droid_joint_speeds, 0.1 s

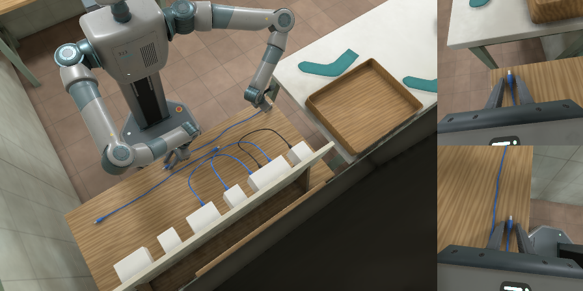R joints 83 6 -117 104 -100 96 9, 469 -89 21, 3 -52 -85, -100 -6 0, 32. L joints 85 66 -123 118 -126 88 -23, 434 529 20, -3 52 -85, 100 6 0, 32. Torso joints 725. Base. Camera 987 -157 1396, -32 22 -92, 51 86 3

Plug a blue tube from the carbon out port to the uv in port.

[0.00, 0.00, 0.00, 0.00, 0.00, 0.00, 0.00, 0.75, -0.01, 0.01, 0.00, -0.02, -0.01, -0.02, -0.02, 0.75, 0.000, 0.000, 0.000, 0.00]
